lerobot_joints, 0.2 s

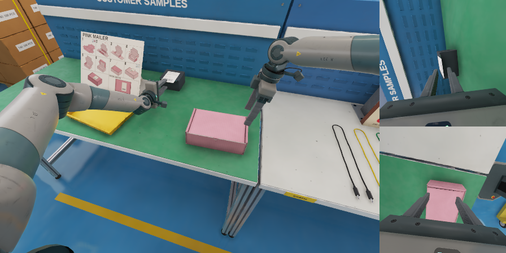R joints 103 20 -114 76 -66 66 -40, 709 -74 145, 0 17 -98, -100 0 0, 85. L joints 81 38 -122 68 -33 -36 52, 928 362 82, 98 -5 -19, -19 0 -98, 30. Torso joints 688. Base. Head 14 45. Camera 136 21 615, 68 17 -71, 24 -97 0
{"right_j1.pos": 103.3, "right_j2.pos": 19.8, "right_j3.pos": -114.4, "right_j4.pos": 76.5, "right_j5.pos": -66.1, "right_j6.pos": 66.3, "right_j7.pos": -40.4, "right_grip.pos": 66, "left_j1.pos": 81.2, "left_j2.pos": 38.0, "left_j3.pos": -121.5, "left_j4.pos": 68.3, "left_j5.pos": -32.9, "left_j6.pos": -35.7, "left_j7.pos": 52.2, "left_grip.pos": 23, "t1.pos": 688.2, "forward.pos": 0.0, "left.pos": 0.0, "turn_left.pos": 0.0, "pan.pos": 14.1, "tilt.pos": 45.1}

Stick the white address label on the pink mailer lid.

{"right_j1.pos": 103.3, "right_j2.pos": 19.8, "right_j3.pos": -114.4, "right_j4.pos": 76.4, "right_j5.pos": -66.1, "right_j6.pos": 66.3, "right_j7.pos": -40.5, "right_grip.pos": 66, "left_j1.pos": 79.3, "left_j2.pos": 35.3, "left_j3.pos": -119.4, "left_j4.pos": 61.3, "left_j5.pos": -36.7, "left_j6.pos": -32.4, "left_j7.pos": 55.6, "left_grip.pos": 23, "t1.pos": 688.2, "forward.pos": 0.0, "left.pos": 0.0, "turn_left.pos": 0.0, "pan.pos": 14.0, "tilt.pos": 45.1}
